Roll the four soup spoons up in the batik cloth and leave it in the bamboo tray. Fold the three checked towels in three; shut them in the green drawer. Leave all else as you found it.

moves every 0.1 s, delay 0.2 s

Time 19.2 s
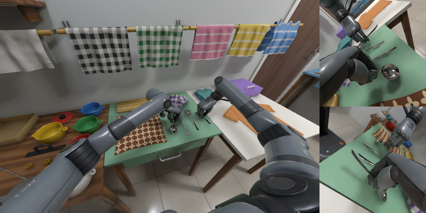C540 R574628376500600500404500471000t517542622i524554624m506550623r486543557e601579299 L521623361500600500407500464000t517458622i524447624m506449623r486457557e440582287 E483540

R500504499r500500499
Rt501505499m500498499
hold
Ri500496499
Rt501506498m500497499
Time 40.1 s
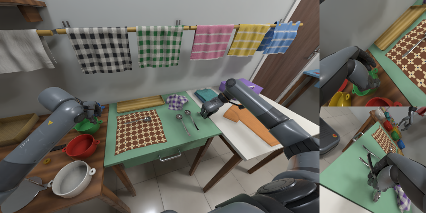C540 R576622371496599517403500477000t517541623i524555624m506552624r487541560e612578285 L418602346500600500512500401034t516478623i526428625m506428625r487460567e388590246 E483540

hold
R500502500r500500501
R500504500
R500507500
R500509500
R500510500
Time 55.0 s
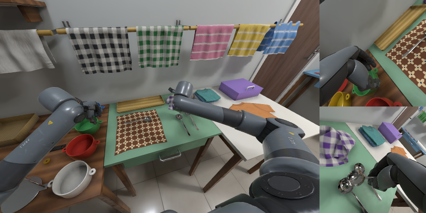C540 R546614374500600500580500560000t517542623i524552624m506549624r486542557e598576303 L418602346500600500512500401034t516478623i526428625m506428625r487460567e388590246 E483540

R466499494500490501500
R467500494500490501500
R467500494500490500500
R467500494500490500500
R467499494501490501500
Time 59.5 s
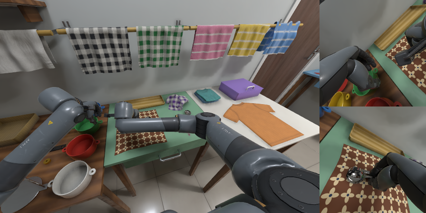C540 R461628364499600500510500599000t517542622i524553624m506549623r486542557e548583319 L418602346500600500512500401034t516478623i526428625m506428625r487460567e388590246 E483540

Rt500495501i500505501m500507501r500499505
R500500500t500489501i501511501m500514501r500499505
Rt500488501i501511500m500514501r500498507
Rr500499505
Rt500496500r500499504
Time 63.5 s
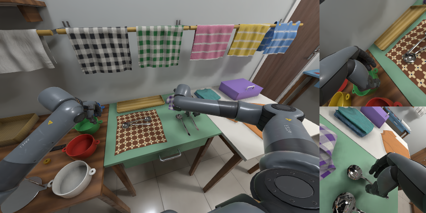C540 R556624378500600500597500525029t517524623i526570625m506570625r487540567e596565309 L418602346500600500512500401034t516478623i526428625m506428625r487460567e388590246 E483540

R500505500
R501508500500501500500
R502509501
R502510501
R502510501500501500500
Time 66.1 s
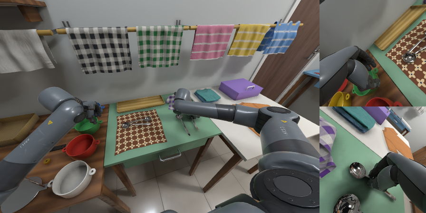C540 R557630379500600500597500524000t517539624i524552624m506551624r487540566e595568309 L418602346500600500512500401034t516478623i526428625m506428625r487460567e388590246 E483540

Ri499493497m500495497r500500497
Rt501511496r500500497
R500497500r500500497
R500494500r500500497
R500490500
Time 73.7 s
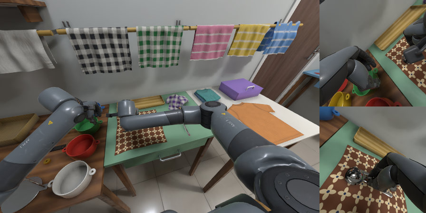C540 R461627366500600499498501600000t517539623i524552625m506549624r487542558e551573323 L418602346500600500512500401034t516478623i526428625m506428625r487460567e388590246 E483540

Rt500491500i501510500m500512500r500499505
Rt500495500r500499505
Rr500499505
Rr500499504
Ri500501500m500501500
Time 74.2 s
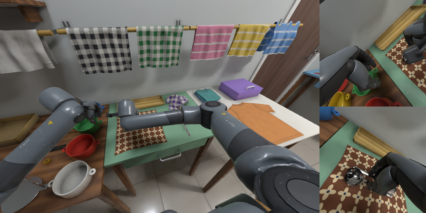C540 R461627366500600499498500600016t517530623i525563625m506563624r487541562e551573323 L418602346500600500512500401034t516478623i526428625m506428625r487460567e388590246 E483540

hold
hold
hold
R500491500
R500482500500501500500t500499500
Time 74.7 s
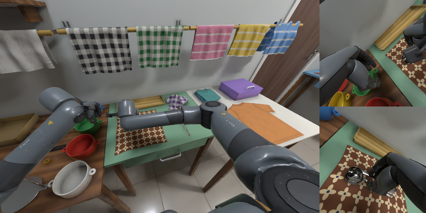C540 R461627366500600500498500600018t517530623i525564625m506564624r487540566e551573323 L418602346500600500512500401034t516478623i526428625m506428625r487460567e388590246 E483540

R501478500500504499500
R504480500500508499500i500501500m500501500e497489503
R509485501500512500500
R516492502500515500500t500498500i500502500m500502500
R523496502500516499500
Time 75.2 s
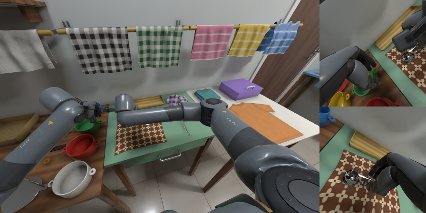C540 R461618366500600500505500600019t516529623i525564625m506564624r487540566e551569324 L418602346500600500512500401034t516478623i526428625m506428625r487460567e388590246 E483540

R529497502500516499500
R534497503499516500500
R538498503499516500500t500499500i500501500m500501500
R541498503500516499500e524499497
R543498504500515499500t500498500i500502500m500502500e526498496
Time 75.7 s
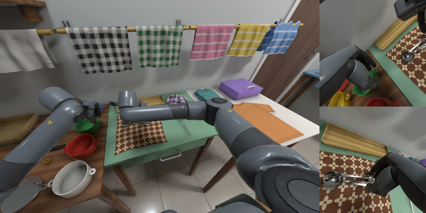C540 R475615366499600500533500594023t516527623i525566625m506566624r487540566e556569324 L418602346500600500512500401034t516478623i526428625m506428625r487460567e388590246 E483540

R543498504500515499500i500501500e526498495
R543500503499515499500i500501500e526498494
R542499503499514499500e527487495
R542500502499514499500t500499500i500501500m500501500e527480495
R542499502500515499500i500501500e524475495
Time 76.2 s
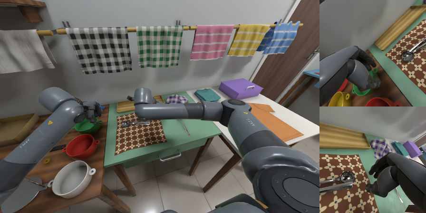C540 R498614368499600500559500581026t516525623i525568625m506568624r487540566e570569321 L418602346500600500512500401034t516478623i526428625m506428625r487460567e388590246 E483540

R542500502500516499500t501498500i500502500m500502500e523480493
R539500502500516500500e520488492
R536502502499516500500e518497491
R535507502499516499500e514502492
R534513501499516499500e513503492
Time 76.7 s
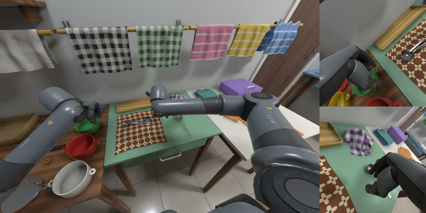C540 R521614369499600500579500561030t517524623i526570625m506570624r487540566e584559317 L418602346500600500512500401034t516478623i526428625m506428625r487460567e388590246 E483540

R529517500500514500500e511502493
R526517500500513500500e510504493
R520514500500510499500e505505496
R513510500500507499500
R506505500
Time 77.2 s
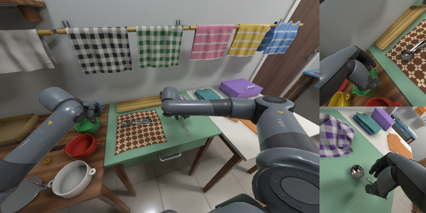C540 R538621369499600500593501536031t517523623i526570625m506570624r487540566e591561313 L418602346500600500512500401034t516478623i526428625m506428625r487460567e388590246 E483540

hold
hold
hold
R499502500
R499505500500501500500
R500508500
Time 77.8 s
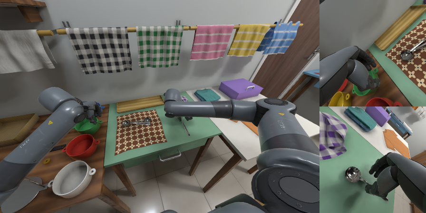C540 R541624369500600500595500530031t517523623i526570625m506570624r487540566e592562312 L418602346500600500512500401034t516478623i526428625m506428625r487460567e388590246 E483540

R500510500500502500500
R499510500
R499510500500501500500
R499508500500501500500
R499505500
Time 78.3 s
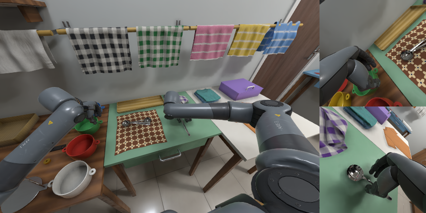C540 R541628369500600500596500528031t517523623i526570625m506570624r487540566e591564313 L418602346500600500512500401034t516478623i526428625m506428625r487460567e388590246 E483540

hold
hold
hold
Rt500504500i500495500m500496500
hold
Rt500504500i500495500m500496500
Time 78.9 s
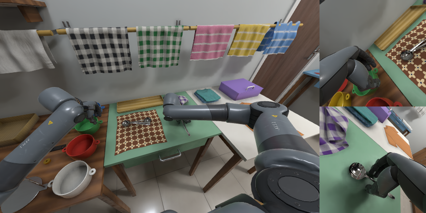C540 R541631369500600500596500527030t517523623i526570625m506570624r487540566e590565313 L418602346500600500512500401034t516478623i526428625m506428625r487460567e388590246 E483540

Rt500503500i500495500m500496500
Rt500503500i500495500m500496500
Ri500495500m500496500
Rt499503500i500495500m500496500
Rt499503500i499495500m500496500
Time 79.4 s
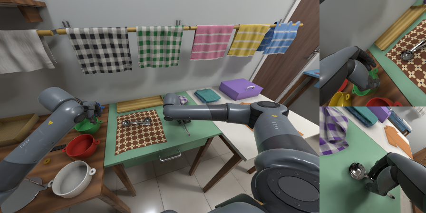C540 R541631369500600500596500528017t517529623i525562625m506563624r487540566e590565313 L418602346500600500512500401034t516478623i526428625m506428625r487460567e388590246 E483540

Rt500503500i499494500m500496500
Rt500504500i499494499m500495500
Rm500495500
Rt500504500i500497500m500495500
Rt500504500m500495500
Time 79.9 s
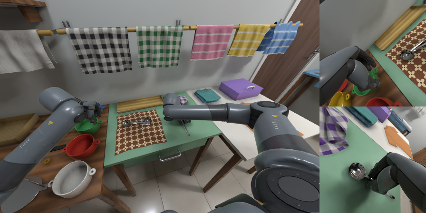C540 R541631369500600500596500527005t517534623i524553624m506557624r487540566e590565313 L418602346500600500512500401034t516478623i526428625m506428625r487460567e388590246 E483540

Rt500504500
Rt500502499i500498499m500499499
Rt501508498i500495498m500497498r500500498
Rt502513495i499493497m500495497r500500497
Rt502513495i499493497m500494497r500500497
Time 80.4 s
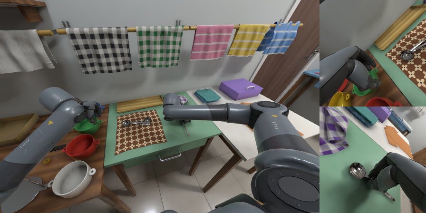C540 R541631369500600500596500527000t517537623i524551625m506552624r487540566e590565313 L418602346500600500512500401034t516478623i526428625m506428625r487460567e388590246 E483540

Rt502512495i499492497m500495497r500500497
Rt502511496m500496498r500500497
Rr500500497
Rr500500497
hold
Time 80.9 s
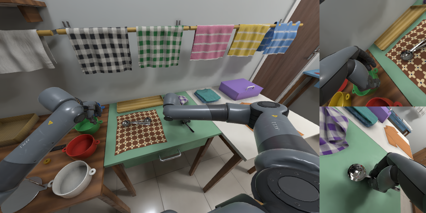C540 R541631369500600500596500527000t517541622i524550624m506549622r487540561e590565313 L418602346500600500512500401034t516478623i526428625m506428625r487460567e388590246 E483540

Rr500501498
Rr500501498
R500498500
R501495500r500501499
R501492500
R500489500r500501499
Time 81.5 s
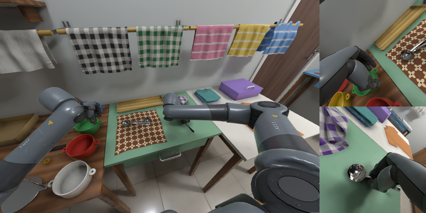C540 R541630369500600500596500528000t517541622i524550624m506549623r487541557e590565313 L418602346500600500512500401034t516478623i526428625m506428625r487460567e388590246 E483540

R500487500
R500486500
R500486500t501506498i500495498m500499499
R500486499t501502499i500497499m500500501
R500489499
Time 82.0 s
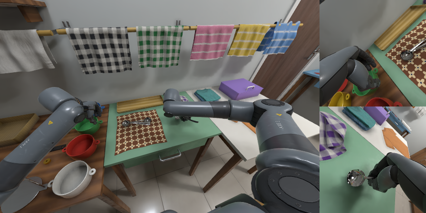C540 R541624369500600500596500527000t517541622i524550624m506549623r486542556e591563313 L418602346500600500512500401034t516478623i526428625m506428625r487460567e388590246 E483540

R500492500t501503499r500500501
R500495501
Rm500500499
hold
hold
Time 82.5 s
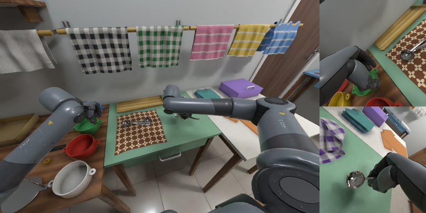C540 R541619369500600500596500527000t517539622i524550624m506549624r486542557e591561313 L418602346500600500512500401034t516478623i526428625m506428625r487460567e388590246 E483540

R497497500500497500500
R493494501500494500500
R489491501500490500500e498494502
R485489501500487500500e497491503
R483489501500486500500
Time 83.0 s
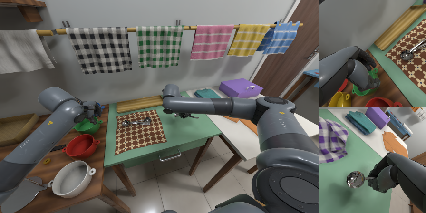C540 R539618369500600500594500533000t517539622i524550624m506549623r486542557e591561313 L418602346500600500512500401034t516478623i526428625m506428625r487460567e388590246 E483540

R481491501500486500500
R479494501501486501500
R479497501501486501500
R478498500500486500500
R476499500500485500500
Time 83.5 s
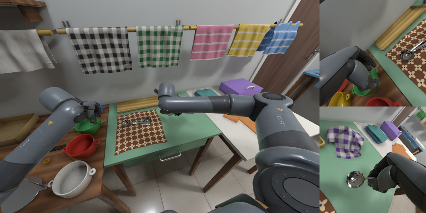C540 R529613370500600500582500557000t517539622i524550624m506549623r486542557e589558315 L418602346500600500512500401034t516478623i526428625m506428625r487460567e388590246 E483540

R475499500500486501500
R473500500500486501500
R472499500501486500500
R471499499501486500500
R470499499500486501500e487499506
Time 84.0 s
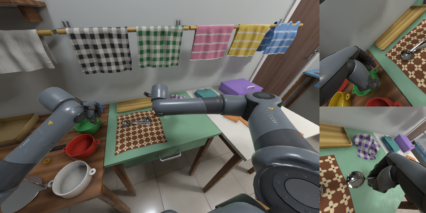C540 R515613371500600499564500577000t517539622i524550624m506549623r486542557e584559317 L418602346500600500512500401034t516478623i526428625m506428625r487460567e388590246 E483540

R470500498500486501500e487497506
R469500498500486501500t501505499m500499500e485500506
R469499499500486501500t501504499
R469499498501486501500
R469499498501486500500
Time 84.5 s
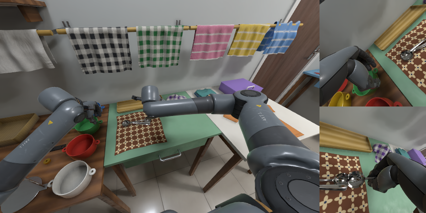C540 R498613370500600499542501591000t517540622i524550624m506549623r486542557e576559321 L418602346500600500512500401034t516478623i526428625m506428625r487460567e388590246 E483540

R468499498500486500500
R468500498500486501500t501505499
R469500498500486501500
R469501498501487501500t501506498i500495498m500499499e481500504
R469505497501490501500t501508497m500498499e481501503
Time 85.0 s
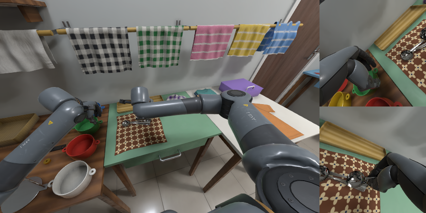C540 R481613370500600499516501599000t517540623i524550625m506549623r486542557e567561323 L418602346500600500512500401034t516478623i526428625m506428625r487460567e388590246 E483540

R469509497500492501500t501509497i499494498m500497499e479504502
R472511497500493501500t502510496i499493497m500497498r500500499e480506501
R476512497500494500500t502511496i499492497m500496498e480505501
R482509498500496500500
R488505499500497501500t502511496
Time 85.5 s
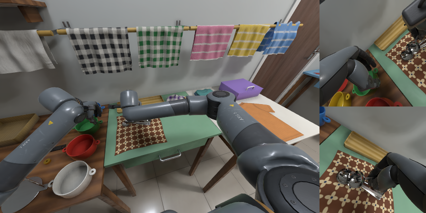C540 R465617369500600500499500600000t517541622i524549624m506549623r486542557e556562325 L418602346500600500512500401034t516478623i526428625m506428625r487460567e388590246 E483540

R494502499t502509497
Rt501504499i500496499m500499500
Rt501503499m500500501
Rm500499500r500500501
Rt501505499
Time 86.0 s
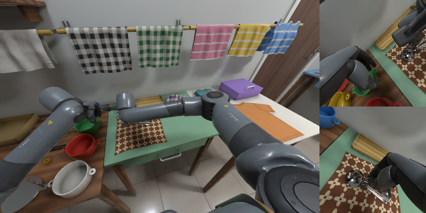C540 R460619368500600500495500600000t516540623i524550625m506549623r486542556e551563325 L418602346500600500512500401034t516478623i526428625m506428625r487460567e388590246 E483540

R501501500
R501503500
R500504500i500495498
R500505499t501506498m500498499
R500506499500501500500
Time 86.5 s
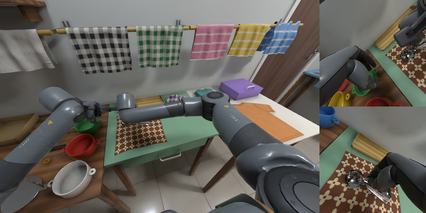C540 R460620369499600500495500600000t516539623i524550625m506548624r486542557e551564325 L418602346500600500512500401034t516478623i526428625m506428625r487460567e388590246 E483540

R500506499
R500505500
R500505500
R500505500500501500500
R500505500
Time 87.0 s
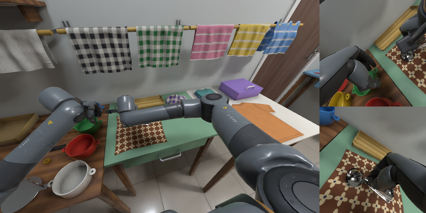C540 R460623368500600500496500600000t516540623i524550625m506548624r486542557e551565325 L418602346500600500512500401034t516478623i526428625m506428625r487460567e388590246 E483540

R500504499
hold
Rt501506498
hold
Rt501507498
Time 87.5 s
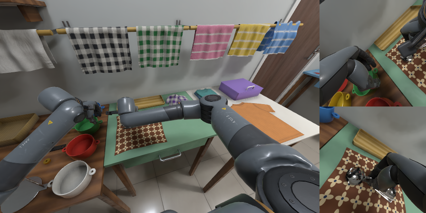C540 R460625368500600500497500600000t516540623i524550625m506548624r486542557e550566324 L418602346500600500512500401034t516478623i526428625m506428625r487460567e388590246 E483540

Ri500494498
Rt501503499i500497499m500499499
Rt500499500i500499500m500499500
Rt500499500i500503501m500501500
Rt500499500i500503500m500502500
Rt500494500i500504498m500510500r500499504
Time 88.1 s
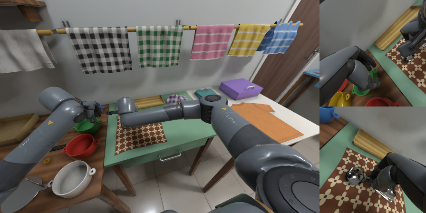C540 R460625368500600500497500600000t516538623i524550625m506548623r486542557e550566324 L418602346500600500512500401034t516478623i526428625m506428625r487460567e388590246 E483540

Rt500489501i501512500m500514501r500498506
Rt501492500i501512500m500512501r500498506
Rr500499505
Rt501500500
Rt500501500r500500502
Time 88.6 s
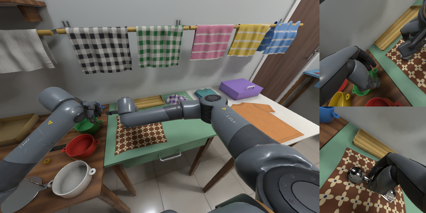C540 R460625368500600500497500600015t516530624i525561625m506562624r487540563e550566324 L418602346500600500512500401034t516478623i526428625m506428625r487460567e388590246 E483540

hold
Rr500500501
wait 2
R501490500 L500501502
R502481501500499500500t500499500i500501500m500501500 L501502506t500499500m500501499
R506477504500495500500 L504505513i500501500m500501500
R513479508500491500500t500498500i500502500m500502500 L508509520t500498500i500503500m500502500
